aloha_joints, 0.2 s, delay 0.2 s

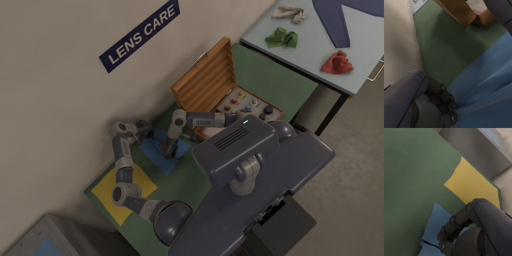R joints 17 51 -69 77 76 -74 -53, 442 49 48, 0 0 -100, -18 98 0, 0, tips 16 40 123, 23 49 125, 6 47 124, -10 43 56, -22 42 51. L joints 18 65 -64 42 88 -70 -67, 616 78 49, 0 0 -100, -18 98 0, 0, tips 15 -39 124, 23 -53 125, 6 -53 125, -10 -43 56, -22 -42 51. Torso joints 576. Base. Camera -81 170 1224, 43 -22 -87, -61 -78 -11
[0.307, 1.134, -1.120, 0.736, 1.541, -1.226, -1.171, 0.00, 0.015, -0.039, 0.124, 0.023, -0.053, 0.125, 0.006, -0.053, 0.125, -0.010, -0.043, 0.056, -0.022, -0.042, 0.051, 0.301, 0.891, -1.204, 1.350, 1.329, -1.292, -0.928, 0.00, 0.016, 0.040, 0.123, 0.023, 0.049, 0.125, 0.006, 0.047, 0.124, -0.010, 0.043, 0.056, -0.022, 0.042, 0.051, 0.576, 0.000, 0.000, 0.000]

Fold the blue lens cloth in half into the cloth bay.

[0.315, 1.149, -1.113, 0.761, 1.537, -1.246, -1.144, 0.00, 0.016, -0.047, 0.121, 0.022, -0.050, 0.123, 0.006, -0.050, 0.124, -0.010, -0.043, 0.055, -0.021, -0.041, 0.052, 0.293, 0.914, -1.192, 1.366, 1.333, -1.315, -0.898, 0.00, 0.016, 0.040, 0.124, 0.023, 0.048, 0.125, 0.006, 0.048, 0.125, -0.010, 0.042, 0.059, -0.021, 0.041, 0.054, 0.576, 0.000, 0.000, 0.000]
